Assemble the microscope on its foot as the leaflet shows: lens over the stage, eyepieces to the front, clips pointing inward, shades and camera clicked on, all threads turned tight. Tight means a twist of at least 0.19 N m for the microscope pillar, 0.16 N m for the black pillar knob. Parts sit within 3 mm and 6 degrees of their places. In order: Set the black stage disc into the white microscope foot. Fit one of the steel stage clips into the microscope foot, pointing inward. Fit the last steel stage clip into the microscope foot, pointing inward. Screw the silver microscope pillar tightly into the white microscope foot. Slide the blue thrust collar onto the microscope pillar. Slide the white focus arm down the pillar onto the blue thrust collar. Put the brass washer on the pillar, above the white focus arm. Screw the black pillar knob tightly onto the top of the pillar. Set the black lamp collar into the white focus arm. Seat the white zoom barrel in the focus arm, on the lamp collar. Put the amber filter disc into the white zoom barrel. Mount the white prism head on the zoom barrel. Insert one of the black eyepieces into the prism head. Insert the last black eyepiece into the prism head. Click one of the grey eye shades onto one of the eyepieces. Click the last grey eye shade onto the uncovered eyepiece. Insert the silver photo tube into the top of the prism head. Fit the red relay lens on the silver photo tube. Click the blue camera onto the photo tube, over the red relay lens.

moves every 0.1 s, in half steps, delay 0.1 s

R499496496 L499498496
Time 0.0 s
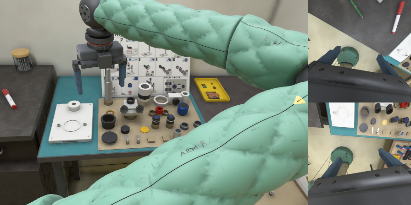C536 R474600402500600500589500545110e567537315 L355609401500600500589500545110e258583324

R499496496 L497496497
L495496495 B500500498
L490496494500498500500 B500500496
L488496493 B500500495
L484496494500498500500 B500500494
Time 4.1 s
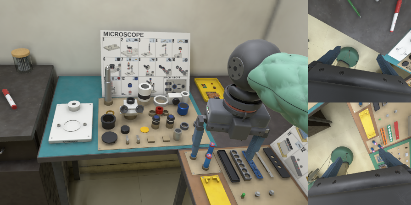C536 R550600345500600500600500495110e588537223 L358609402500600500590500543110e249589347

L482498492500498500500 B500500493
L484498494500498500500 B500500494
L489496497 B500500496
hold
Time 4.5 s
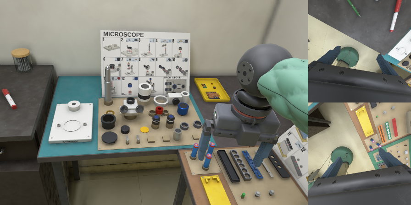C536 R552600342500600500600500493110e588537220 L358609401500600500590500543110e249589347

hold
hold
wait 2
R499500496
R500502498500502502500e509516512
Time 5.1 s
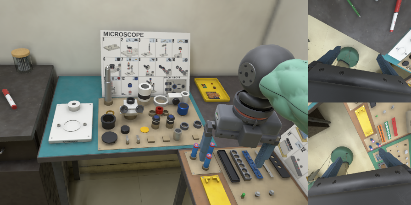C536 R553600341500600500600500493110e588537220 L358609402500600500590500543110e249589347

R501504498501502504500e513524511
R501508498501502504500e513526511
R501510498501502504500e515530511
R500512498501504504500e516536515
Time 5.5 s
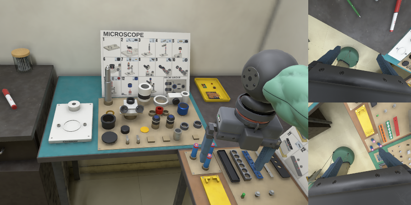C536 R553603342497600500600504491110e590542219 L358609401500600500590500543110e249589347

R500514500501504506500e517540512
R500518500501504506500e519546512
R499520502501504506500e521552518
R495522503502502508500e522560521
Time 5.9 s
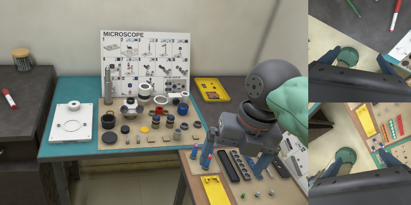C536 R554606342493600502599508488110e592548219 L358608402500600500590500543110e249589347

R493524506500502508500e522562523
R490526509500504508500e521564528
R486528512502504508500e522572530
R485528514502502508500e521574534
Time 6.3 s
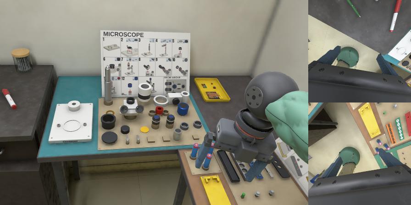C536 R552614345485599503598515486110e597562222 L358609402500600500590500543110e249589347

R480528517500500508500e520574540
R474530519500500508500e518578547
R469530524500500508500e517580552
R465528527500500508500e514576556
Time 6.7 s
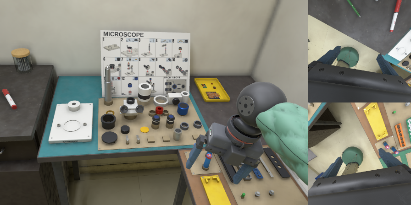C536 R547621350479598503597521485110e600576229 L358609402500600500590500543110e249589347

R462526528500498508500e510570559
R454524532500496508500
R448522533499496506500
R447520536499496504500
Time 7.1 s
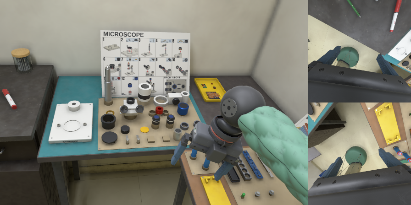C536 R538627357473596501595527487110e602589241 L358609402500600500590500543110e249589347

R443516537499494504500
R441512535499494504500e495544581
R435510538500494502500e493528582
R427508540500492500500e488528595
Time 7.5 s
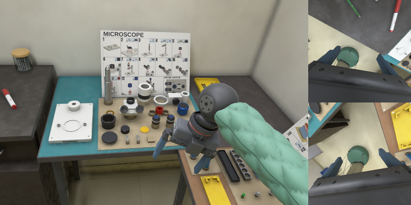C536 R526630365470596500595529491110e601598255 L358608402500600500590500543110e249589347

R420506542500490500500e482534605
R426500541500492498500e481524597
R432498533499492496500e479510592
R431494529501492496500e478504588
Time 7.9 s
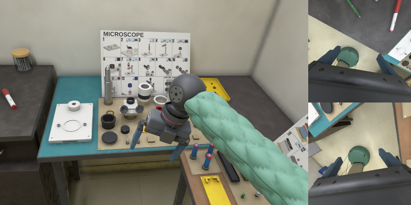C536 R510632374472596497596528497110e598602275 L358609402500600500590500543110e249589347

R431490529501492496500e474500589
R432490527501492494500e473496585
R434488524502490491500e469488586
R438488523502492491500e470486579
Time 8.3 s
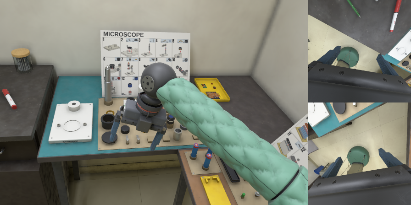C536 R495630381477597495597523504110e592600292 L358609402500600500590500543110e249589347

R439486521502492491500e469484575
R443486518502492491500e465478574
R446484515504494491500e465474568
R452484514504494491500e469474559
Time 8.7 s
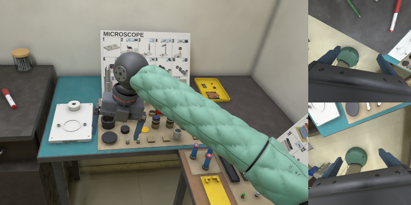C536 R484628385483598495598517509110e588596304 L358608402500600500590500543110e249589347

R457486510502494491500e469476557
R459486510502496491500e469472551
R465488509504496491500e470476546
R467486508504496491500e470476544
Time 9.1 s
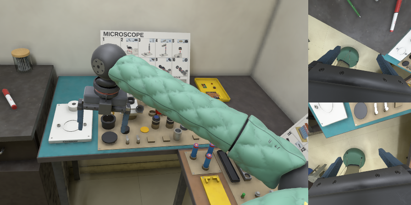C536 R475626388490599497599510513110e582589314 L357609401500600500590500543110e249589347

R470488505502496491500e473476540
R476490504502498493500e475480533
R481488505502498493500e480482528
R484490504503498495500e483486523
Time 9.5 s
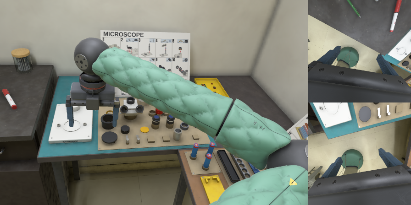C536 R469624390497600499599504515110e577583321 L357609402500600500590500543110e249589347

R486492501501498496500e481488523
R492494500e484492518
R494496499501500498500
hold
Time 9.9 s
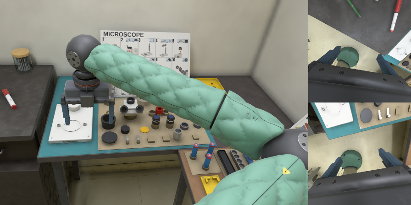C536 R467623391500600500599500516110e574579325 L357609402500600500590500543110e249589347

hold
hold
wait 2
R501494496
hold
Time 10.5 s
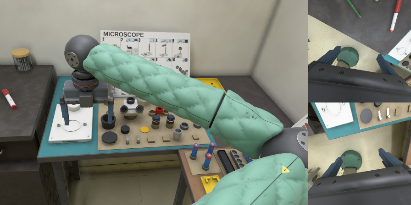C536 R467623390500600500599500516110e574579325 L357609402500600500590500543110e249589347

hold
hold
R500486500
R501480504
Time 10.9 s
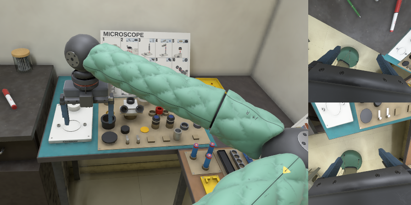C536 R467622390500600500599500516110e574579325 L357609402500600500590500543110e249589347

R507502521
R514532540500500500462
R517558553
R519572559
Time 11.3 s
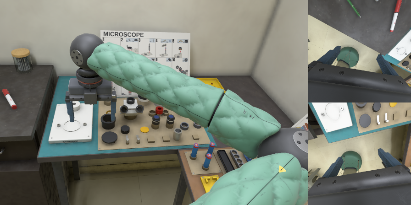C536 R469628399500600499599500516085e573582327 L357609402500600500590500543110e249589347

R521576561e485536522
R520574557e483530523
R520576557e481534523
R518574555e479536526
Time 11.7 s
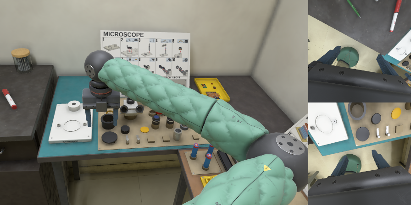C536 R473643411500600499599500516072e571587330 L357608402500600500590500543110e249588347

R516574550e479542524
R513562538e480530521
R509552518
R501530506
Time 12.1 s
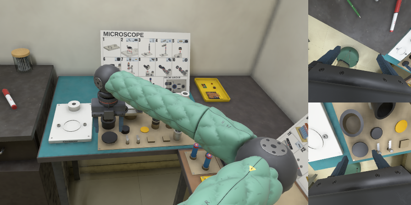C536 R477660421500600499599500516072e568595333 L357609402500600500590500543110e249589347

R500512498
hold
hold
hold
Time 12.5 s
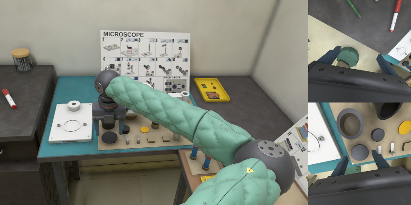C536 R476662421500600500599500516072e568596333 L357609402500600500590500543110e249589347

hold
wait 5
R500506498
R500516498
R501520498
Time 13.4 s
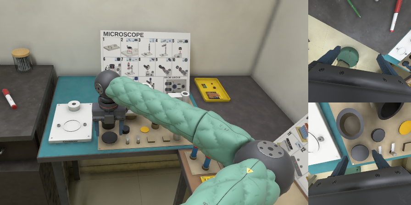C536 R476663421500600500599500516072e568596333 L357609402500600500590500543110e249589347

R501518498
hold
R500500498
R500496498502498500480
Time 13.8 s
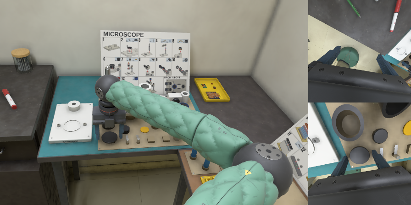C536 R477667421500600500599500516072e567598333 L357609402500600500590500543110e249589347

hold
R500498498500500500500
R500498500
hold
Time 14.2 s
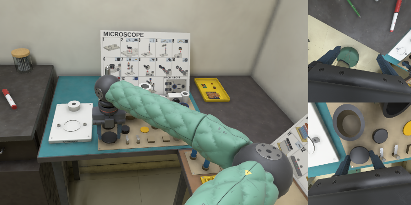C536 R477667421500600500599500517058e567598333 L357609402500600500590500543110e249589347

R500498498500500500493
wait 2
R501486498500500502504
R500472498
R490448500500504500500e487480515
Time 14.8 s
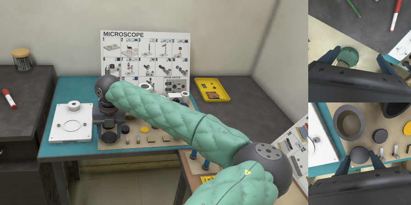C536 R477665421500600500599500517058e568598333 L357609402500600500590500543110e249589347

R476434504500510498500
R452438514500520500500
R429458519500528500500
R415482523500532500500e433500564
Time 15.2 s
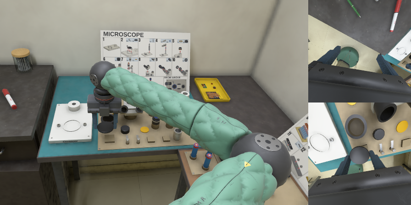C536 R469653423500600500600500506058e561593340 L357608401500600500590500543110e249589347

R415502525500534500500e431502562
R414510525500534500500
R417512522502534500500
R426520518502530501500
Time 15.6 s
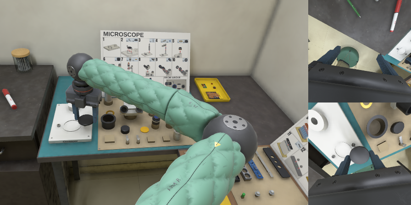C536 R450654429501600500598499480058e547593352 L357609402500600500590500543110e249589347

R442528514500524502500
R465530509500514502500
R490524502e482516511
R501512498
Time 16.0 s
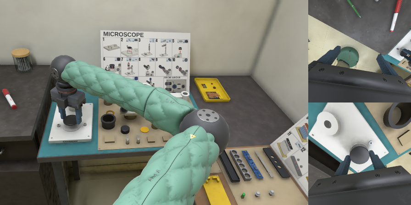C536 R439659432500600500594500466058e541597356 L357609402500600500590500543110e249589347

R503500497
hold
hold
hold
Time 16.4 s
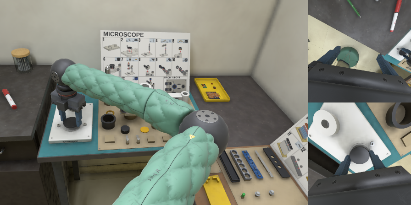C536 R439662432500600500594500466058e541597356 L357609401500600500590500543110e249589347

hold
hold
R503496497
hold
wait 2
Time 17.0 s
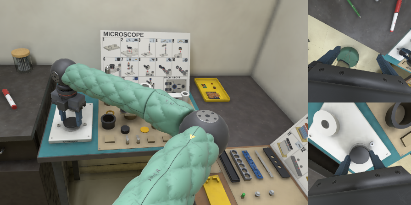C536 R439662432500600500594500466058e541597356 L357609402500600500590500543110e249589347

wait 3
R502502500500500498500
R501508498
R501508498
R501504498
R501502498
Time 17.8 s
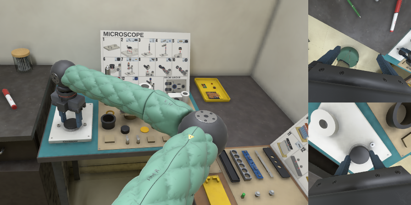C536 R439663432501600500594499466058e540598357 L357609402500600500590500543110e249589347

R501502498
R501504498
R501504498
hold
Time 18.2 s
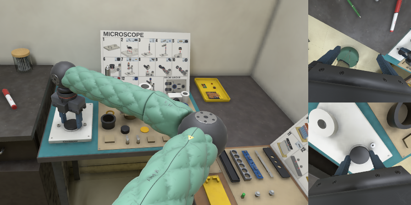C536 R439664432501600500594499466058e540598357 L357609402500600500590500543110e249589347

hold
R501498498500502500510
R501498498500502500508
hold
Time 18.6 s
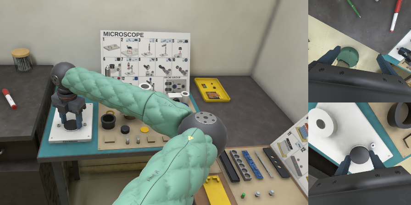C536 R439665432501600500594499465061e540598357 L357609402500600500590500543110e249589347

hold
hold
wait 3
R501488498
R507476496500498500500
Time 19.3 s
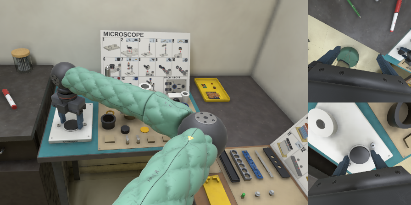C536 R439664432501600500594499465066e540598357 L357609402500600500590500543110e249589347

R529468491500492500500
R552470485500486500464e530490480
R575476480500480500500e546488468
R589484476500476500500e557494457
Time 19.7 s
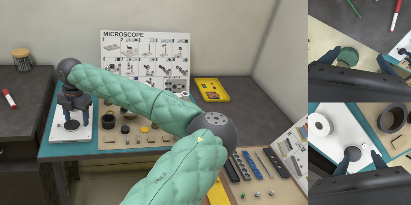C536 R447659430501600500596499472066e545596353 L357609402500600500590500543110e249589347

R594490473500474500500e562502450
R592490473500474500500e556502451
R593488475500474500500e554498450
R592490473500474500500e551502448
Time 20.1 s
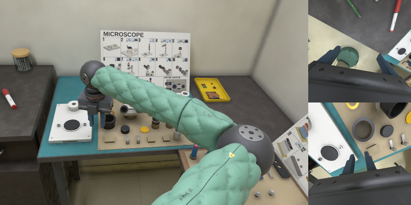C536 R470657424501600500600499495030e563594338 L357609401500600500590500543110e249589347

R592490473500476500500e549504447
R590494474500476500500e545506448
R581504476498478500500e538506454
R562512483498482500500
